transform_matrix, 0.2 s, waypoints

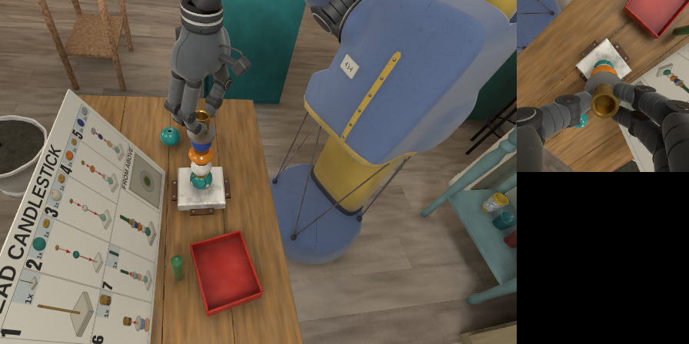R 663 12 263, -1 1 -100, 93 37 0, 22, tips 0 -23 176, 15 21 178, -15 21 178. Camera 862 399 663, -44 -44 -79, -82 54 16
matrix: -0.373 0.928 -0.005 0.663 0.928 0.373 0.006 0.012 0.007 -0.003 -1.000 0.263; gripper: 0.022; thumb: 0.000 -0.023 0.176; index: 0.015 0.021 0.178; middle: -0.015 0.021 0.178

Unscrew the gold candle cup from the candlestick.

matrix: -0.734 0.680 -0.004 0.663 0.680 0.734 0.005 0.011 0.007 0.001 -1.000 0.264; gripper: 0.007; thumb: 0.000 -0.010 0.172; index: 0.015 0.011 0.174; middle: -0.015 0.011 0.174
